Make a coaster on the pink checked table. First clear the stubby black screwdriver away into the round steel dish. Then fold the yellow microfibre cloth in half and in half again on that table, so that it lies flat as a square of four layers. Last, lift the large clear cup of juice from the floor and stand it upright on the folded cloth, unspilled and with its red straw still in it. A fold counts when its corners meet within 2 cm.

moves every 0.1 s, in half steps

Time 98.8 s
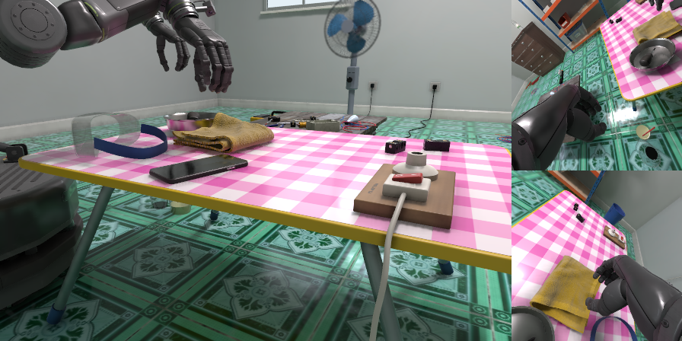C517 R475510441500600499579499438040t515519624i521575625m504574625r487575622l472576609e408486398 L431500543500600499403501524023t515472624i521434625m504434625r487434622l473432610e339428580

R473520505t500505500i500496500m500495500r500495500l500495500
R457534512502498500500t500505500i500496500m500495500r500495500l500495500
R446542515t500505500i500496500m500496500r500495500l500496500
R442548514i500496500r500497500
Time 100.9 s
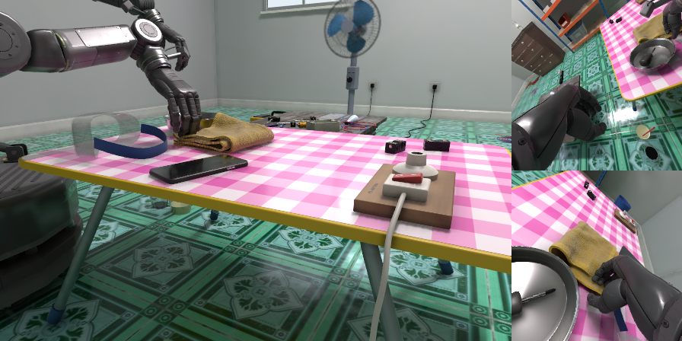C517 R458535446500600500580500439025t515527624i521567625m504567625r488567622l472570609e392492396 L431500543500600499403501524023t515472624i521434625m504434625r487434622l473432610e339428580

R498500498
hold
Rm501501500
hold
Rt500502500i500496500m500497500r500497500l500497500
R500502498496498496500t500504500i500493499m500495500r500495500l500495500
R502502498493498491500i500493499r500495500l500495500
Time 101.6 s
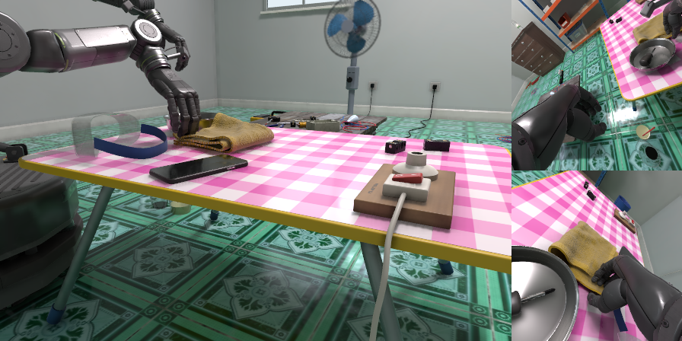C517 R458535446501600499580499440020t515529624i521563626m504564625r487564622l472567609e392492396 L431500543500600499403501524023t515472624i521434625m504434625r487434622l473432610e339428580

R502502498495500491500t500503501i500494500m500495500r500495500l500494500
R504500496t500503500i500495500m500495500r500495500l501494500
R505500494t500504500i500495500m500495500r500495500l501494500
R507500493t500505500i500494500m500495500r500495500l500494500
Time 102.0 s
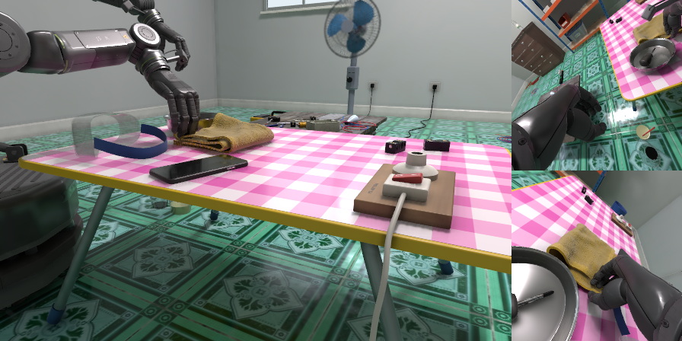C517 R459535445505600496580494440010t515533624i521557626m504558625r487558622l473560609e392492396 L431500543501600499403501524023t515472624i521434625m504434625r487434622l473432610e339428580

R507500495t500505500i500495500m500495500r500495500l500495500
R505500494t500505500i500494500m500495500r500495500l500495500
R504500496t500505500i500494499m500495500r500495500l500494500
R504500496t500507500m500495500r500494500l500494500
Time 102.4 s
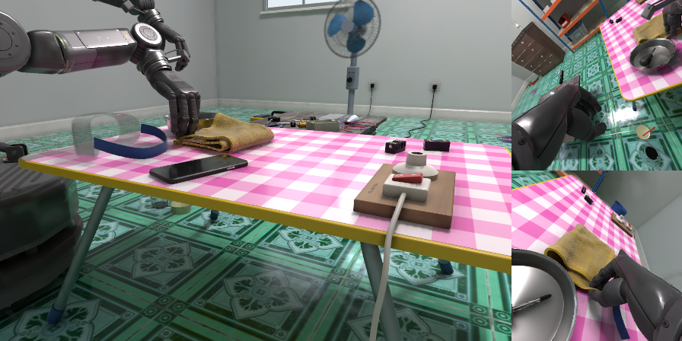C517 R460535444505600496580494440001t515535625i521551626m504552625r487552622l472553610e393492395 L431500543500600499403501524023t515472624i521434625m504434625r487434622l473432610e339428580

Rt500503499m500495500r500495500
Rt500511497i499495498m500498499
Rt502524491i499489495m500495497
Rt504534485i498483492m500493495
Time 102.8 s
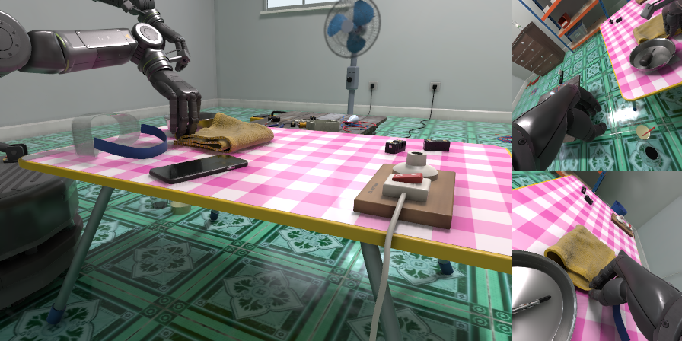C517 R460535444505600496580494440000t514537625i522550625m504550625r487547622l472549609e393492395 L431500543500600499403501524023t515472624i521434625m504434625r487434622l473432610e339428580

Rt505536483i497482491m501492495
Ri497482492m501492496
R498496498
R498486496
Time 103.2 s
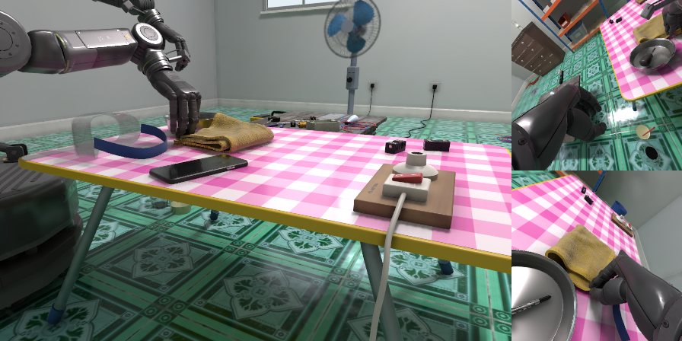C517 R460535444505600497580494440000t514539625i521549625m504550625r487547622l472549609e393492395 L431500543500600499403501524023t515472624i521434625m504434625r487434622l473432610e339428580

R499478492
R500476484
R502482480
R502494478
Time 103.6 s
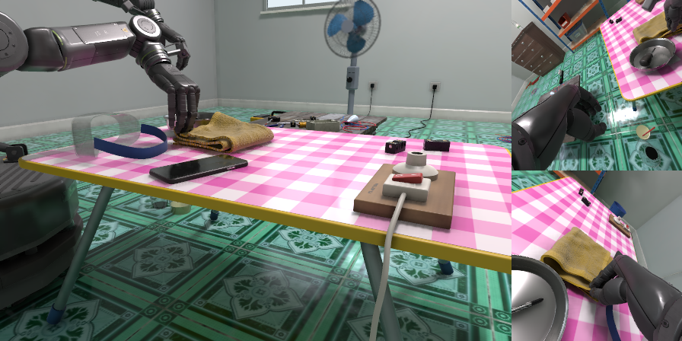C517 R460531442505600497580494440000t514539625i521549625m504550625r487547622l472549609e393492393 L431500543501600499403501524023t515472624i521434625m504434625r487434622l473432610e339428580

R502504480
hold
hold
hold
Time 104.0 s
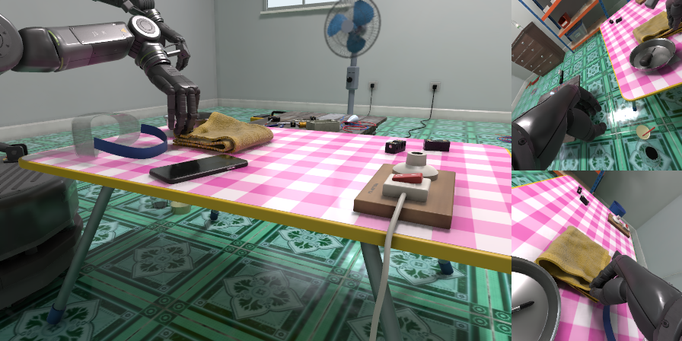C517 R461532439505600497580494440000t514539625i521549625m504550625r487547622l472549609e392492391 L431500543501600499403501524023t515472624i521434625m504434625r487434622l473432610e339428580

R502506500495500510500
R502512500490500517500
R502510500493500513500
hold
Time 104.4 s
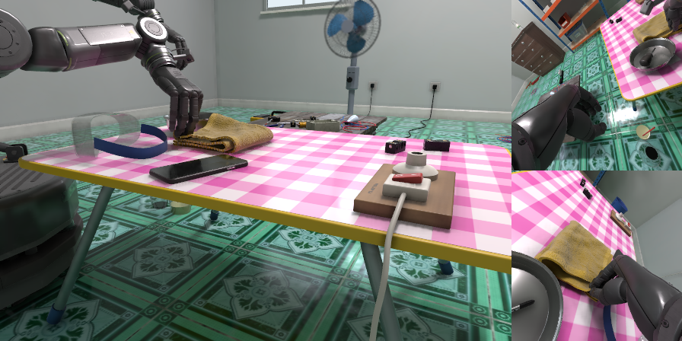C517 R461534439497600492580498440000t514539625i521549625m504550625r487547622l472549609e394491394 L431500543500600499403501524023t515472624i521434625m504434625r487434622l473432610e339428580

R500500500500500502500
hold
hold
R498498500t505530486i498485493m500494496r500502500l500502500
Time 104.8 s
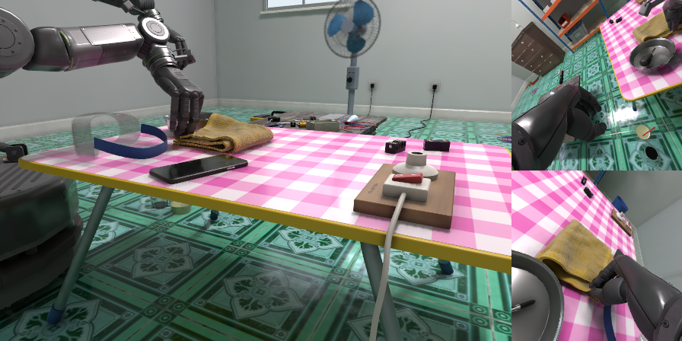C517 R461534439496600492580498440000t514539625i521549625m504550625r487547622l472549609e395491395 L431500543500600499403501524023t515472624i521434625m504434625r487434622l473432610e339428580

R496498502t503514494i499498498m500503499r500507500l499508501
R494500503t502495499i500512501m500514501r499520502l499515501
R492500503t501487500i499516501m501512500r500514500l500515500
R489498505t502484500i500516500m501514500r501507499l501509499
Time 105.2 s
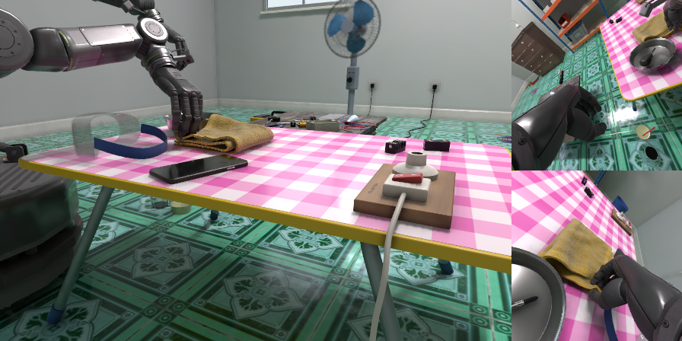C517 R460534440496600492580498440015t515532624i521561626m504562625r487563622l472564610e394491395 L431500543500600499403501524023t515472624i521434625m504434625r487434622l473432610e339428580

R489498505t500490500i499513498m500507500r501504499l501506499
R491498505t500497500i500509498l501504499
R491498505l500503500
R489498507i500498501m500499500e502500502
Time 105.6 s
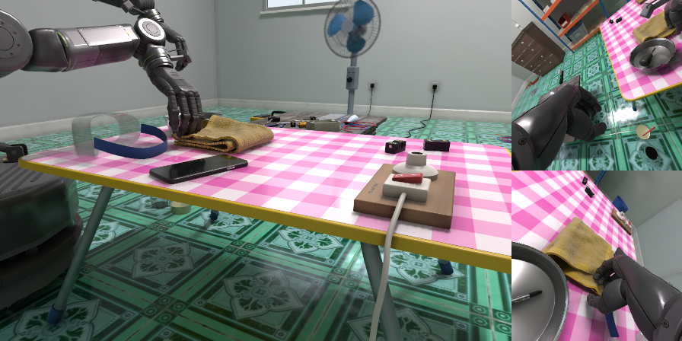C517 R458534442496600492580498440029t515526624i521572624m504568625r488567622l472569609e393492396 L431500543500600499403501524023t515472624i521434625m504434625r487434622l473432610e339428580

R487498509t500501500i500495501
R487498511i500495501
R485498511
R487494507
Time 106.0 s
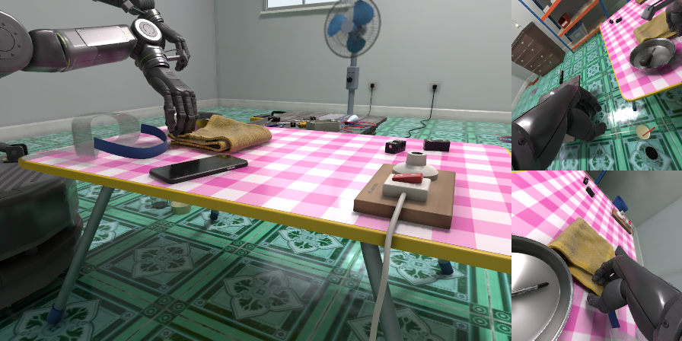C517 R455534444496600492580498440025t515527624i521567625m504567625r488567622l472569609e393492396 L431500543500600499403501524023t515472624i521434625m504434625r487434622l473432610e339428580

R491486505
R500472502
R508460499
R523452490
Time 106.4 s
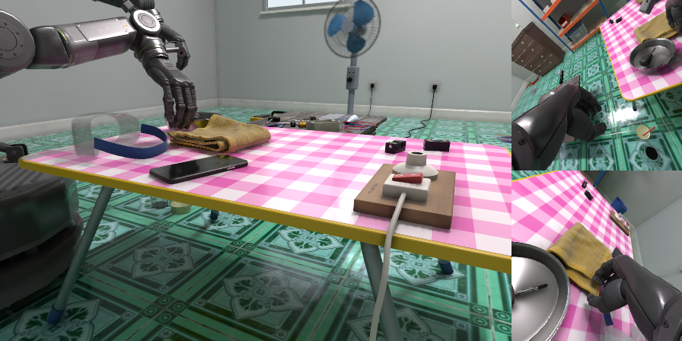C517 R456528444496600492580498440025t515527624i521567625m504567625r488567622l472569609e393492397 L431500543501600499403501524023t515472624i521434625m504434625r487434622l473432610e339428580

R534454483
R538466480
R536476481
R521488486
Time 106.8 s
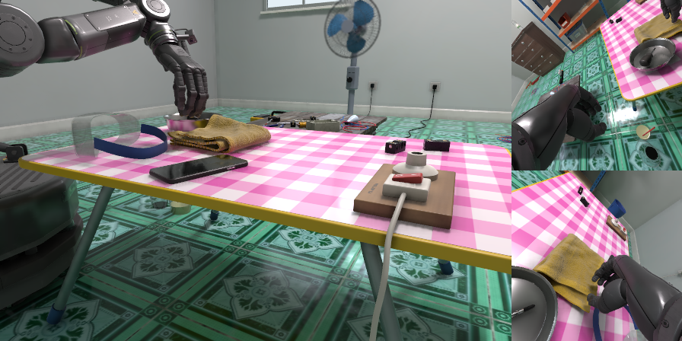C517 R462523441496600492580498440025t515527624i521567625m504567625r488567622l472569609e398490397 L431500543500600499403501524023t515472624i521434625m504434625r487434622l473432610e339428580

R509494495
R500498498
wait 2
R494510499504500496500
R490522499509502495500e485504484
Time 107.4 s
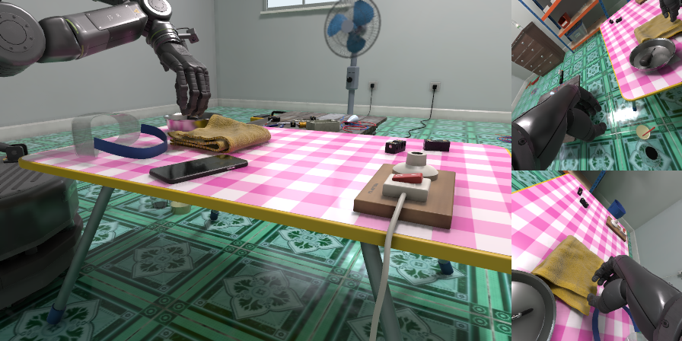C517 R463523440497600493580498440025t515527624i521567625m504567625r488567622l472569609e398490396 L431500543500600499403501524023t515472624i521434625m504434625r487434622l473432610e339428580

R488534499511502495500
R490538499513500495500
R490536499508500497500
R494526499
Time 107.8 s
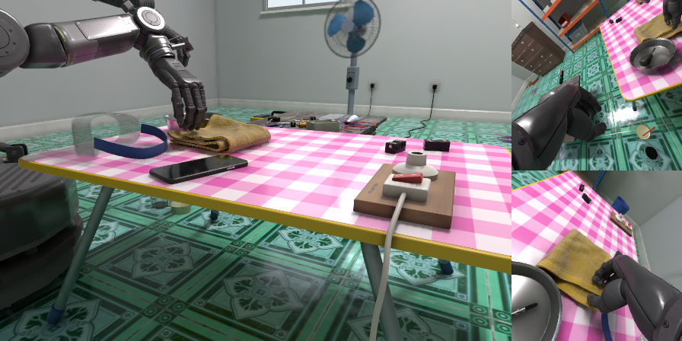C517 R461530441500600500580500440025t515527624i521567625m504567625r488567622l472569609e394491393 L431500543500600499403501524023t515472624i521434625m504434625r487434622l473432610e339428580

R498518500
R500514500
R500508498
hold
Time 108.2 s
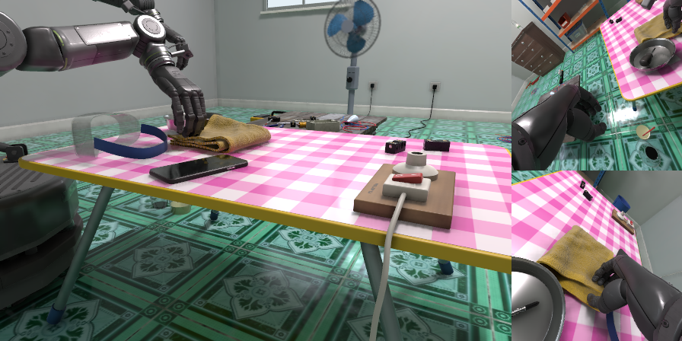C517 R461534441500600500580500439025t515527624i521566625m504566625r488567622l472569609e393492393 L431500543500600499403501524023t515472624i521434625m504434625r487434622l473432610e339428580

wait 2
Rm500501501
R498500500
R498502500
hold
Ri501501500
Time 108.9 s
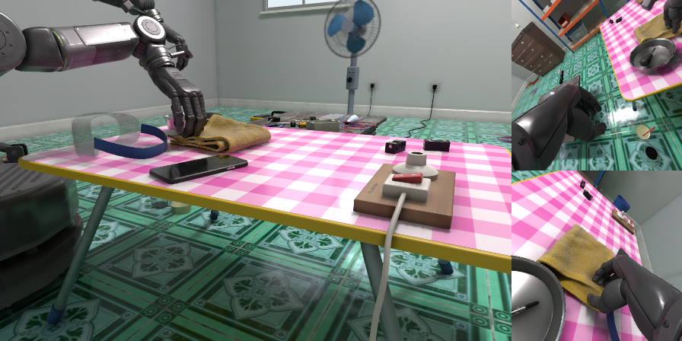C517 R461534441500600500579500439025t515527624i521567625m504567625r488567622l472569609e393492393 L431500543500600499403501524023t515472624i521434625m504434625r487434622l473432610e339428580

hold
hold
R502498496506500505500t500504500i500496500m500495500r500494500l500494500
R505498494509500509500
R507498495t500504500i500496500m500494500r500494499l500494500
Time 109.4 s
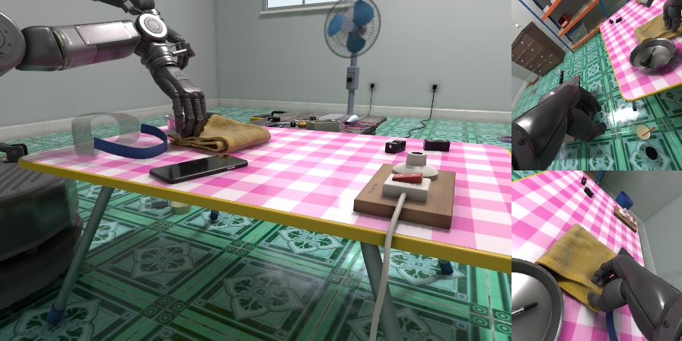C517 R461534440496600503579505439018t515530624i521563625m504563626r488562622l472564609e393492392 L431500543500600499403501524023t515472624i521434625m504434625r487434622l473432610e339428580

R507498495t500504500i500496500m500494500r500494499l500494500
R507498495i500496500m500494500r500494500l500494500
R507498495t500504500i500496500m500494499l501494500
R507498495t500504500i500496500m500494499r500495500l501494500
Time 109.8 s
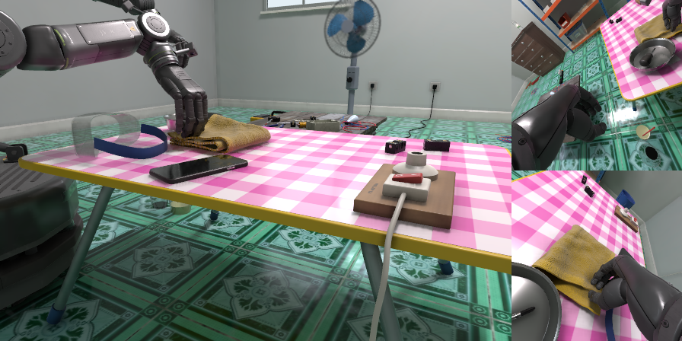C517 R463534439496600504579505439008t515534624i521558625m504556625r488555622l472556610e394491392 L431500543500600499403501524023t515472624i521434625m504434625r487434622l473432610e339428580

R507498495t500504500i500496500m500495500r500495500l500494500
R505498494t500505500i500496500m500495500r500495500l500494500
R502500496t500505500i500496500m500495500r500495500
Rt500505500i500496500m500495500r500496500
